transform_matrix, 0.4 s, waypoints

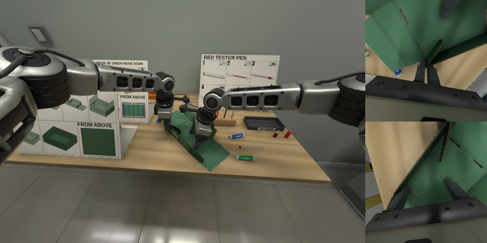R 471 -42 18, 2 29 -96, 100 0 2, 90. L 533 70 37, 0 3 -100, -100 0 0, 8. Base. Head 0 40. Camera 124 0 412, 77 0 -64, 0 -100 0
right matrix: -0.005 1.000 0.021 0.471 0.956 -0.001 0.294 -0.042 0.294 0.021 -0.956 0.018; gripper: 0.090
left matrix: 0.002 -1.000 -0.001 0.533 -1.000 -0.002 0.026 0.070 -0.026 0.001 -1.000 0.037; gripper: 0.008
base: 0.000 0.000 0.000
head: 0.000 0.698

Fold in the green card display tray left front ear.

right matrix: -0.013 1.000 -0.009 0.467 0.952 0.015 0.307 -0.036 0.307 -0.005 -0.952 0.002; gripper: 0.091
left matrix: 0.179 -0.983 0.044 0.526 -0.983 -0.177 0.049 0.078 -0.041 -0.052 -0.998 0.074; gripper: 0.005
